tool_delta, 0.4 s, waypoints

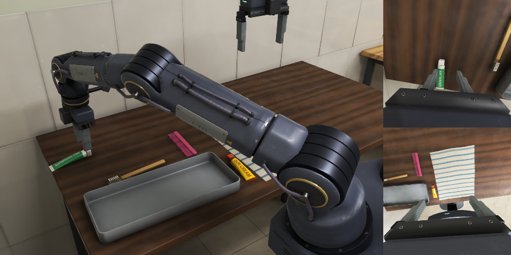R 170 285 902, 0 100 0, 88 0 47, 110. L -317 538 846, -4 100 3, 59 5 -81, 46. Base. Camera 603, -1 51 86, 100 3 0

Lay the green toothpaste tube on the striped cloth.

R500500500500500500500 L474479501506498502500 B500500500
